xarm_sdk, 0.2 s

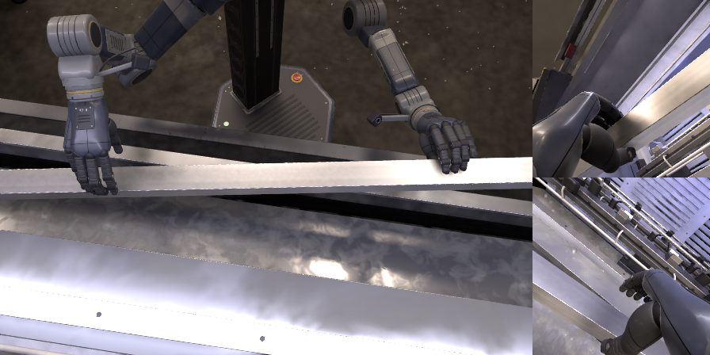R 298 -620 1171, 26 -11 -96, 79 -55 28, 79, tips 15 0 124, 21 94 125, 4 94 125, -12 94 122, -27 92 108. L 666 -125 1157, 86 -50 1, 3 4 -100, 30, tips 15 -20 125, 20 -65 124, 4 -66 124, -12 -66 122, -27 -88 110. Camera 722 -597 1988, -28 22 -94, 60 80 1
right.set_servo_cartesian([298.2, -620.1, 1171.3, 163.8, -3.3, 56.4])
right.set_gripper_position(701)
right.move_thumb(15.3, -0.2, 124.1)
right.move_index(21.2, 94.0, 125.3)
right.move_middle(3.6, 93.9, 125.4)
right.move_ring(-12.4, 94.2, 121.7)
right.move_little(-26.8, 91.9, 108.2)
left.set_servo_cartesian([665.7, -125.0, 1157.2, -89.5, 3.1, -120.1])
left.set_gripper_position(267)
left.move_thumb(15.1, -20.4, 124.6)
left.move_index(20.4, -65.0, 124.0)
left.move_middle(4.2, -66.1, 123.8)
left.move_ring(-11.8, -65.9, 121.9)
left.move_little(-27.4, -87.6, 109.7)

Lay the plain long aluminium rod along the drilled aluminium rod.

right.set_servo_cartesian([265.9, -657.0, 1160.3, 161.6, -3.1, 56.4])
right.set_gripper_position(702)
right.move_thumb(15.3, -0.9, 124.8)
right.move_middle(3.7, 94.4, 125.4)
right.move_ring(-12.4, 94.7, 121.6)
right.move_little(-27.6, 95.0, 106.8)
left.set_servo_cartesian([663.9, -125.0, 1163.0, -88.8, 3.2, -120.2])
left.set_gripper_position(134)
left.move_thumb(20.1, -64.0, 106.8)
left.move_index(20.1, -50.1, 118.7)
left.move_middle(4.4, -61.9, 122.3)
left.move_ring(-12.4, -63.1, 120.8)
left.move_little(-27.6, -88.6, 109.7)
